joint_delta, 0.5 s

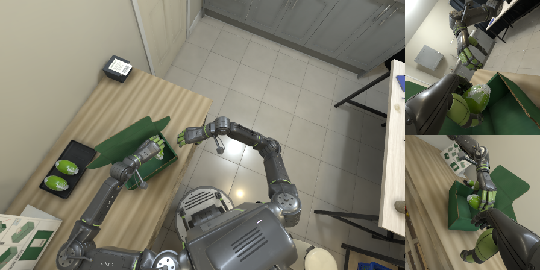R joints 50 30 -45 108 75 -71 -17, 448 -14 984, 6 20 -98, 25 95 21, 66, tips 15 6 124, 21 87 125, 4 88 126, -12 88 122, -28 90 109. L joints 68 62 -74 112 -84 34 139, 487 140 986, 37 -22 -90, -21 93 -32, 53, tips 15 -9 124, 21 -76 125, 4 -78 125, -12 -76 121, -28 -90 109. Torso joints 434. Base. Camera 220 95 1885, 26 -20 -94, -40 -91 9

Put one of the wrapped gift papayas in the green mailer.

R500500500500500500500501t500499500i500500500m500500500r500500500l500500500 L447482459461502431430485t499487499i500507499m500504499r500501500l500500500 B500500500
